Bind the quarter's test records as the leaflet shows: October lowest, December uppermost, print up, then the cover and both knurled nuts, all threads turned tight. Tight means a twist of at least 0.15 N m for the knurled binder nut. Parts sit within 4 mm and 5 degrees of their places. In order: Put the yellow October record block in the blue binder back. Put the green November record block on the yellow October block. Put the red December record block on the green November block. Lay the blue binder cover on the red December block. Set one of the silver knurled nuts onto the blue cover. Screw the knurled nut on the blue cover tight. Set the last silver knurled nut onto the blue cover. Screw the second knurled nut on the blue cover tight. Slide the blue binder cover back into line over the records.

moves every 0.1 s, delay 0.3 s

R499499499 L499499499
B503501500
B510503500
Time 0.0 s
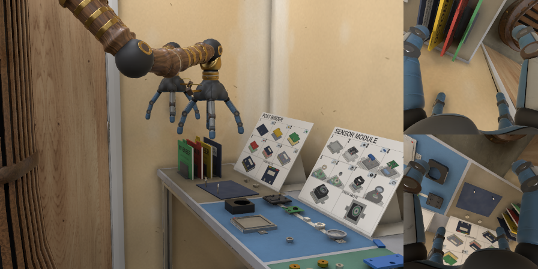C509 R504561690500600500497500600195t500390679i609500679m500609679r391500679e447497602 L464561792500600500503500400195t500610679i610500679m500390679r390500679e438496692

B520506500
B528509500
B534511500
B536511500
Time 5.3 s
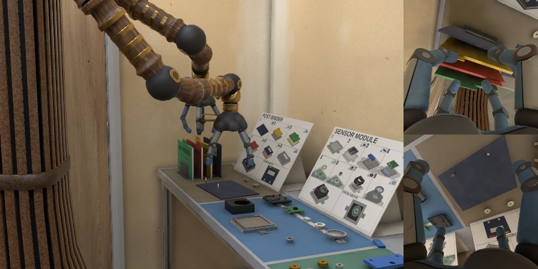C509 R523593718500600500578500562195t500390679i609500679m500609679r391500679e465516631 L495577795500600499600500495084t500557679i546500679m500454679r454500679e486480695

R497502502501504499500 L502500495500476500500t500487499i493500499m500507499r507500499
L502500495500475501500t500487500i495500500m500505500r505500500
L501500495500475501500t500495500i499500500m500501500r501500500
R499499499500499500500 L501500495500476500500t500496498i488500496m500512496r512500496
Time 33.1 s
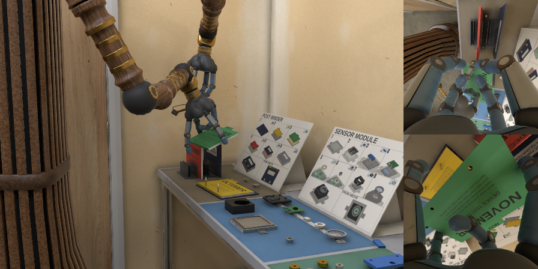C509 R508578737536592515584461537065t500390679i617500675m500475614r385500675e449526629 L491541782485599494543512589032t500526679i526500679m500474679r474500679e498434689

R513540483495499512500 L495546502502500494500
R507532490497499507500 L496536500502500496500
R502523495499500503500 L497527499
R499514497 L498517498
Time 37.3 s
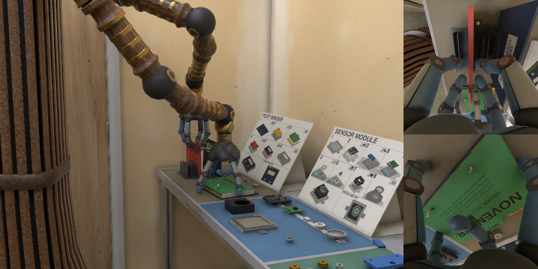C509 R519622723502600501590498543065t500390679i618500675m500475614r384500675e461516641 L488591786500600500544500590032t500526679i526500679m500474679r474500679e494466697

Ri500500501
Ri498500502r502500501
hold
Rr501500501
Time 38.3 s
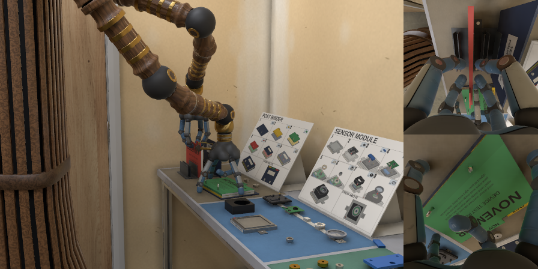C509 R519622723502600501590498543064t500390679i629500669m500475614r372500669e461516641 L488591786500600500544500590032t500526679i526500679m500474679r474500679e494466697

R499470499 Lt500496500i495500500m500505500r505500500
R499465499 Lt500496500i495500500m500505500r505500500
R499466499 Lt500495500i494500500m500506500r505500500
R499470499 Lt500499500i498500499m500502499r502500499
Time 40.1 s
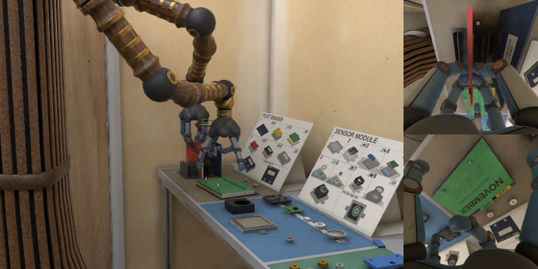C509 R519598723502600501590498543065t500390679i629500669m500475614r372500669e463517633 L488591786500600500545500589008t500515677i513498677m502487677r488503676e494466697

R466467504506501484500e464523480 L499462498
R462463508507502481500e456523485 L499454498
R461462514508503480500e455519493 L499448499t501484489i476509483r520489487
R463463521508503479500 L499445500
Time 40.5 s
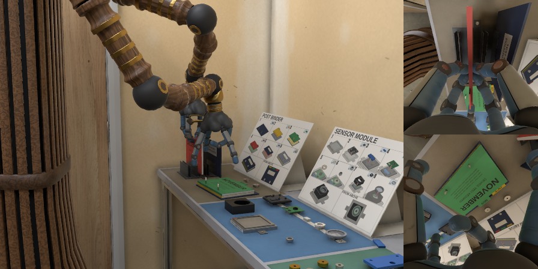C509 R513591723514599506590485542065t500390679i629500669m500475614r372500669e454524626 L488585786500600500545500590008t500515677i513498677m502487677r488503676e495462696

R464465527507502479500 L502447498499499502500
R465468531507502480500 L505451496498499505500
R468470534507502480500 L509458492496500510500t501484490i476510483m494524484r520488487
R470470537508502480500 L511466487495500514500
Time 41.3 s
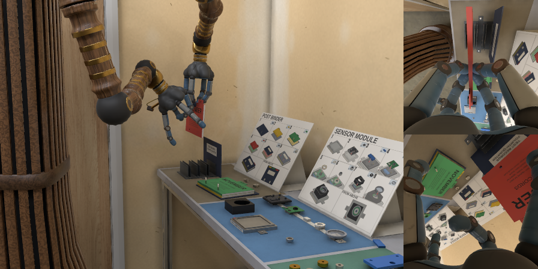C509 R485560744565572524567431526065t500390679i629500669m500475614r372500669e429534627 L491545783488599496543509590008t500515677i513498677m502487677r488503676e498436689

R486484521504500490500 L499492483496500513500
R491489512503500494500 L498495488497500508500t501484490i475513483m493524484
R496495504 L498497493t501483489r519485487
R498498500 Lt501483489i475513482
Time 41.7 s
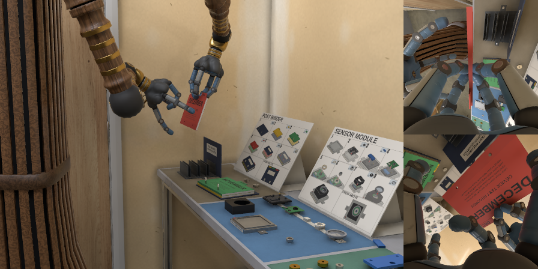C509 R477549760581552527549415518065t500390679i629500669m500475614r372500669e436530639 L493538773462592487538528588008t500515677i513498677m502487677r488503676e497434687

Lt501483489
Lt501483489i475514482r519484487
Lt501483489
Lt501483489
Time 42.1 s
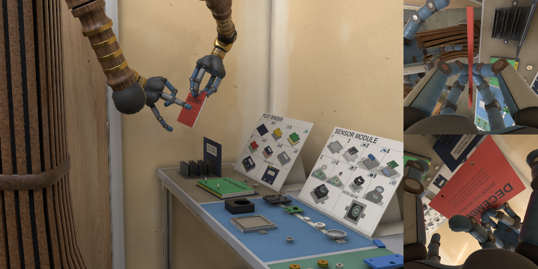C509 R475546763584547528544412515065t500390679i629500669m500475614r372500669e437528643 L493536770456588485536533587008t500515677i513498677m502487677r488502676e497434687

R500500500 Lt501483489i475515482m492524483
R501501500500499499500 Lt502483489
R504502501501499498500 Lt502483489
R508504503501500498500 Lt502483489
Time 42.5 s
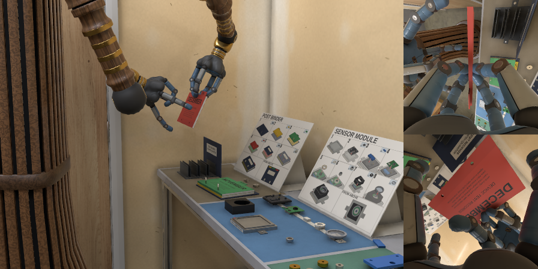C509 R475546763583547529544412515065t500390679i629500669m500475614r372500669e437528643 L493536770456588485536533587008t500515677i513498677m502487677r488502676e497434687

R511506505501500497500 Lt502483489
R514507506 Lt502483489
R514506505501500498500 Lt502483489m491524483
R512505503501500499500 Lt502483489
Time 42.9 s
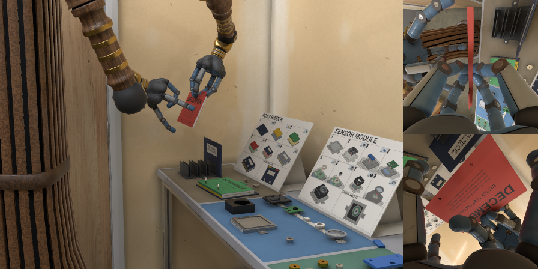C509 R477547765584545529543411515065t500390679i629500669m500475614r372500669e438528643 L493536770456588485536533587008t500515677i513498677m502487677r488502676e497434687

R508504502 Lt502483489
R505502501 Lt502483489
R502501500 Lt502483489
Lt502483489
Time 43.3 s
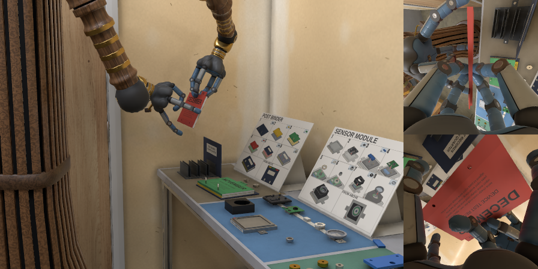C509 R484551768586542530540409514065t500390679i629500669m500475614r372500669e440527644 L493536770456588485536533587008t500515677i513498677m502487677r488502676e497434687

Lt502483489
Lt502483489
Lt502483489m490524483
Ri488500507r511500506 Lt502483489
Ri486500507r514500507 Lt502483489
Ri486500507r514500507 Lt502483489
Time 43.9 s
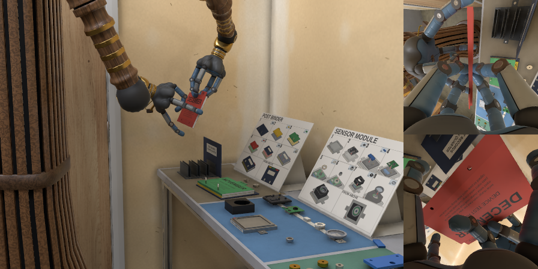C509 R485551768586542530540409514064t500390679i629500669m500475614r372500669e440526644 L493536770456588485536533587008t500515677i513498677m502487677r488502676e497434687

Ri490500504r512500505 Lt502483489
Ri488500504r514500505 Lt502483489
Ri486500505r515500505 Lt502483489
Lt502483489
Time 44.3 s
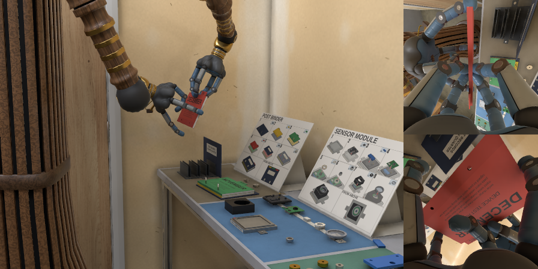C509 R485551768586542530540409514065t500390679i617500675m500475614r384500675e440526644 L493536770456588485536533587008t500515677i513498677m502487677r488502676e497434687

Lt502483489
Rr513500505 L499499498500500501500t502483489
Lt503483489m489524483
Lt503483489
Lt503483489
Lt503483489
Lt501491495i486505492m496513493r510495495
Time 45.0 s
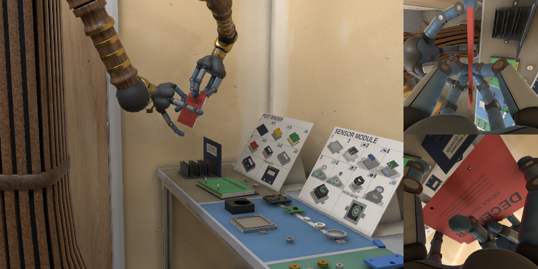C509 R485551768586542530540409514065t500390679i616500675m500475614r384500675e440526644 L493536770455588485536533587008t500515677i513498677m502487677r488502676e497435687

L499498499t500501500i499500500m500501500r501500500
Li501500500m500499500r499500500
Lt500501499i501501499m499499499r498499499
L499498499t500501499i501501499m499498499r498499499
Lt500502500i502501500m499498500r497499500
R498500498 L501494499t500508501i509502500m498491500r491498501
R498502497 L505487500t500510502i511502501m498491501r490497502
R500506493499499503500e502502493 L508485503500500498500t500507501i508502501
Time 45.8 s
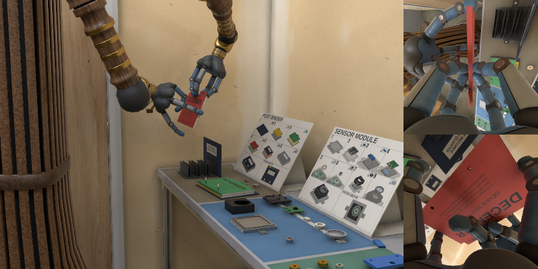C509 R485551768586542530540409514065t500390679i616500675m500475614r384500675e440526644 L493536770455588484536534587013t500517677i516497678m502484677r486504676e497435688

R504512486497499507500 L510488507501500497500t500501501i503501501e504491508
R512519476495499512500 L512499511502500494500m500499501r498499501e505495511
R519526468493499518500 L512515515503500491500e504506510
R525529463492499522500 L510532519504500488500e504514511
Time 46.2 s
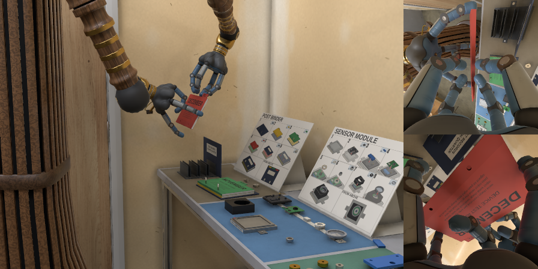C509 R485552767585543530541410514065t500390679i616499675m500475614r384499675e440527643 L495533770455588485536533587030t500526678i524499678m500476678r477501677e497432688

R528530462491498523500 L509544523505500485500e504519513
R528533462490498524500 L509551524506500483500e503525514
R529533463490498525500 L508552525507500482500e502528515
R530534464490498525500 L507550523506500484500e501528514
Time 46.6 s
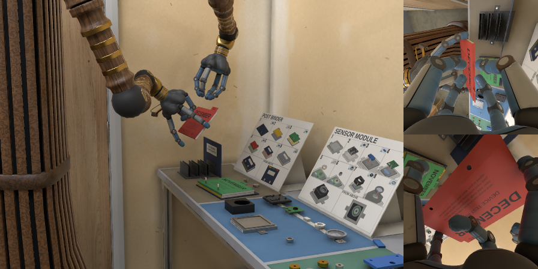C509 R493565754571566526561425524065t500390679i616499675m500475614r384499675e439530633 L501538778467594488540525588031t500525679i525500679m500474679r474500678e499433692

R531535465490498525500 L505546519505500486500e500528514
R531537468490499524500 L504539513504500489500e498525509
R529539471490499523500 L501531507503500493500e497521506
R525537476492498520500 L499521502502500496500e497516503
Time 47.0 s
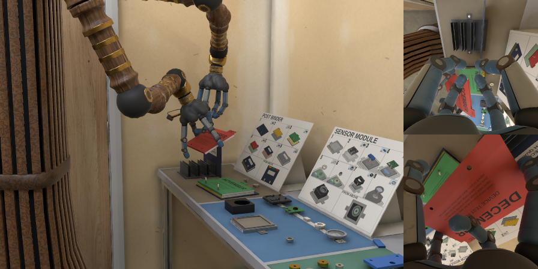C509 R505581739542589517582455535064t500390679i616500675m500475614r384499675e445528627 L506561789489599495544509590031t500525679i525500679m500474679r474500678e500445699

R520534482494499516500 L499513499e498510502
R512530488496500510500 L499506499e499505501
R505523494498500504500 L498501499
R500516497
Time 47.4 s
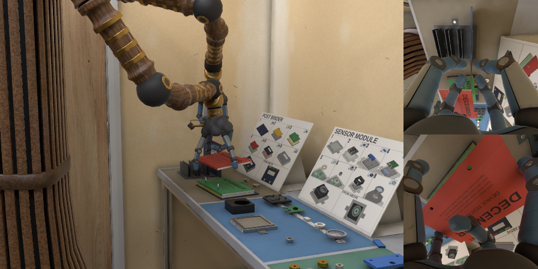C509 R517599726510599504590489542065t500390679i616500675m500475614r384500675e460519632 L508575793499600499544501590031t500525679i525500679m500474679r474500678e500453703

R498508499
R499503498501500500500
hold
hold
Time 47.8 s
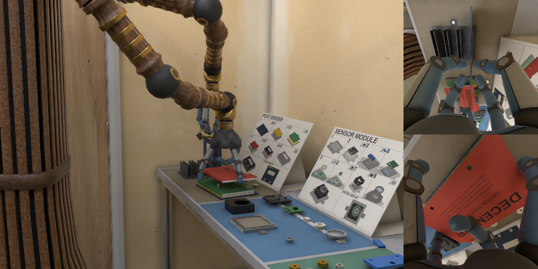C509 R520611723500600499591500542064t500390679i616500675m500475614r384500675e464515638 L508577793500600499544501590031t500525679i525500679m500474679r474500678e499455703

hold
hold
R498499499
R498500499500500499500
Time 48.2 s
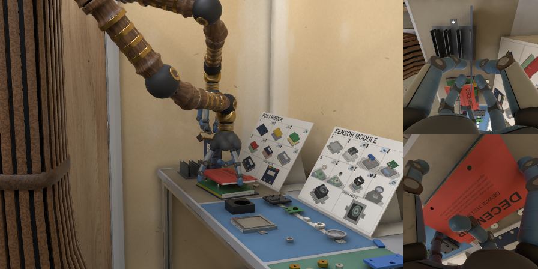C509 R520612723500600500591500542065t500390679i616500675m500475614r384500675e464515638 L508577793500600499544501590031t500525679i525500679m500474679r474500678e499455703

R498500499
R497501499500499499500
R497502499
R498503499501500499500
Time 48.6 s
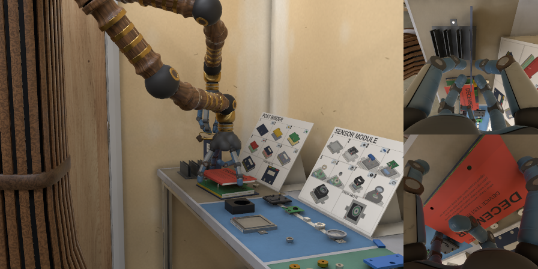C509 R520612723501600500591500542064t500390679i616500675m500475614r384500675e464515638 L508577793500600499544501590031t500525679i525500679m500474679r474500678e499455703

R499503499
R499504498500500499500
R499503498
R498502499
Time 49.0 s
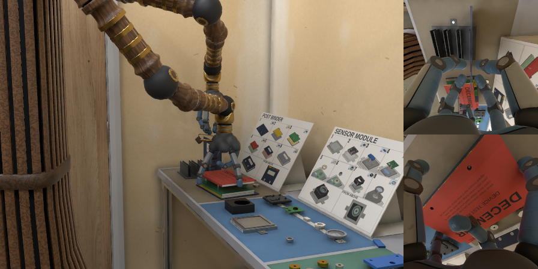C509 R519614723501600500590499543065t500390679i616500675m500475614r384500675e463516638 L508577793500600499544501590031t500525679i525500679m500474679r474500678e499455703

hold
hold
hold
R499501499
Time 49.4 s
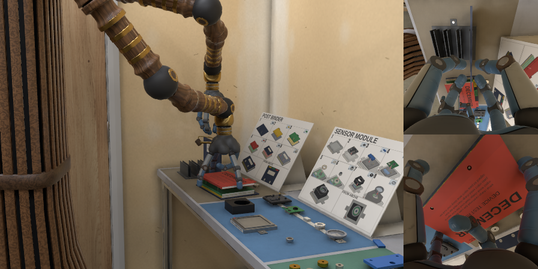C509 R519616723502600500590498543064t500390679i616500675m500475614r384500675e463516639 L508577793500600499544501590031t500525679i525500679m500474679r474500678e499455703

R499504499
R499506499
R499507499
R499505498
R499502499
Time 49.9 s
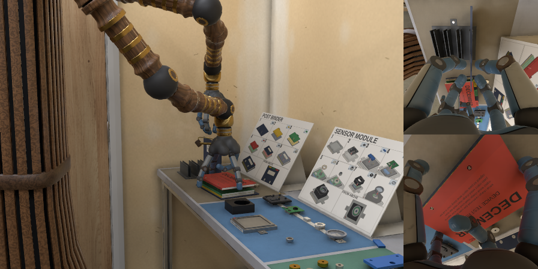C509 R519617723502600500590498543065t500390679i616500675m500475614r384500675e463516639 L508577793500600499544501590031t500525679i525500679m500474679r474500678e499455703

R499500499
hold
hold
Ri511500494r489500494
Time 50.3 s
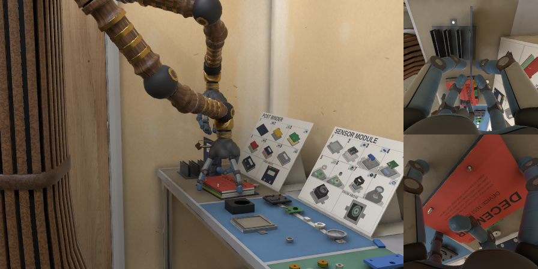C509 R519620723502600500590498543064t500390679i616500675m500475614r384500675e462515640 L508577793500600499544501590031t500525679i525500679m500474679r474500678e499455703

Ri512500494r488500494
Ri513500493r487500493
Ri511500493r489500493
Ri505500497r494500496
Ri502500499r498500499
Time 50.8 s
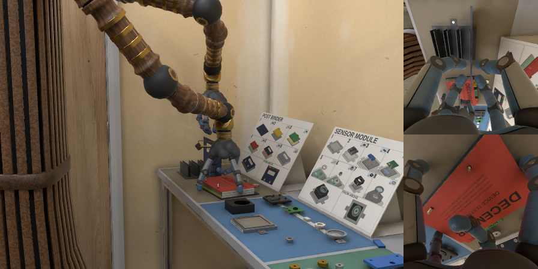C509 R519620723502600500590498543065t500390679i623500672m500475614r378500672e462515640 L508577793500600499544501590031t500525679i525500679m500474679r474500678e499455703

hold
Ri499500501
hold
Ri499500500
hold
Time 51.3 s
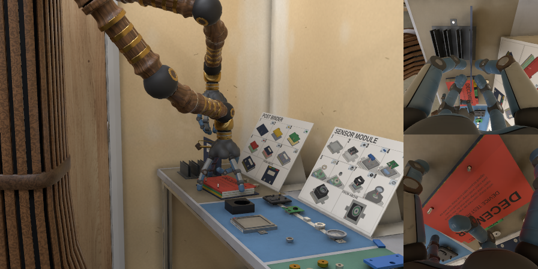C509 R519620723502600500590498543065t500390679i632500667m500475614r369500667e462515640 L508577793500600499544501590031t500525679i525500679m500474679r474500678e499455703

hold
R499496499
R499493499
R499487498
R499480498
R499473498
R498469499
